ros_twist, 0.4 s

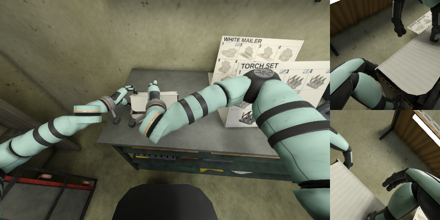R 489 47 168, 67 3 -74, 74 3 67, 58, tips 13 5 105, 18 74 106, 3 75 105. L 520 149 118, 49 -40 -78, -74 28 -61, 40, tips 12 -12 104, 17 -65 105, 3 -65 105. Base. Head 0 43. Camera 148 2 489, 63 0 -78, 0 -100 0

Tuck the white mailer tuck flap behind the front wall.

right_twist: {linear: {x: 0.002, y: 0.001, z: -0.002}, angular: {x: 0.00, y: 0.00, z: 0.00}}
right_gripper: {position: 0.059}
right_thumb: {thumb_x: 0.000, thumb_y: 0.000, thumb_z: 0.000}
right_index: {index_x: 0.000, index_y: 0.000, index_z: 0.000}
right_middle: {middle_x: 0.000, middle_y: 0.000, middle_z: 0.000}
left_twist: {linear: {x: 0.022, y: 0.104, z: 0.039}, angular: {x: 0.04, y: 0.34, z: -0.05}}
left_gripper: {position: 0.037}
left_thumb: {thumb_x: -0.002, thumb_y: 0.003, thumb_z: 0.003}
left_index: {index_x: 0.003, index_y: -0.005, index_z: 0.000}
left_middle: {middle_x: 0.000, middle_y: 0.000, middle_z: 0.000}
cmd_vel: {linear: {x: 0.000, y: 0.000}, angular: {z: 0.000}}
head: {pan: 0.00, tilt: 0.00}
